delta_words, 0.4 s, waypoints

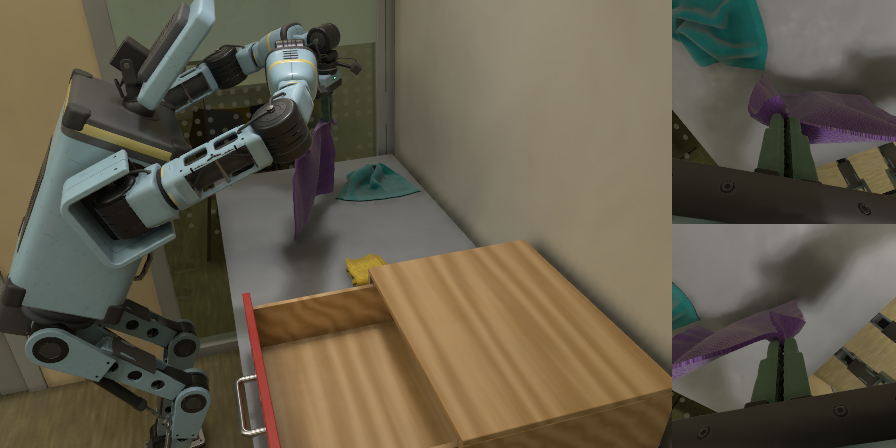R -120 508 1325, 0 100 0, -40 -1 -91, 3. L -47 508 1494, -1 100 -1, -39 -1 -92, 3. Base. Camera 793, -2 50 87, 100 5 0

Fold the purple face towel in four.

R right 77 up 9 near 16 ccw 32 close 1 L left 21 up 9 near 1 ccw 31 close 3 B500500500
